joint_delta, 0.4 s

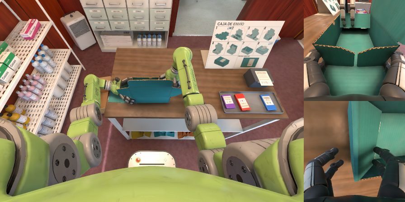R joints -6 4 59 36 51 -121 -42, 563 -105 45, 0 17 -99, 0 99 17, 85, tips 18 -47 147, 18 55 146, -18 56 146, -18 -38 147. L joints 18 17 32 23 106 -123 18, 534 113 27, 0 -93 -36, -100 0 0, 126, tips 18 83 139, 18 -78 142, -18 -78 143, -18 84 140. Torso joints 731. Base. Head 0 63. Camera 97 1 737, 45 0 -89, 0 -100 0

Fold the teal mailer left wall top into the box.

R493504494498485503503502t500497500i500498500m500499500r500508500 L499501499499499500500500t500501501i500500501m500502501r500494503 B500500500
